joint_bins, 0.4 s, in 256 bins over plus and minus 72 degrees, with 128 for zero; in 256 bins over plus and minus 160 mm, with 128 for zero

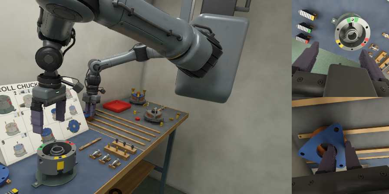R joints 79 29 -104 65 -66 2 47, 577 -230 897, 1 7 -100, -99 17 0, 23. L joints 116 51 -123 113 -72 10 149, 447 293 1074, 0 0 -100, 0 -100 0, 94. Torso joints 589. Base. Camera 47 815 1376, 19 -94 -28, -96 -23 14

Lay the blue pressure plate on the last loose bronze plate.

126 127 127 125 130 128 126 37 128 128 128 128 128 128 128 255 128 128 128 128
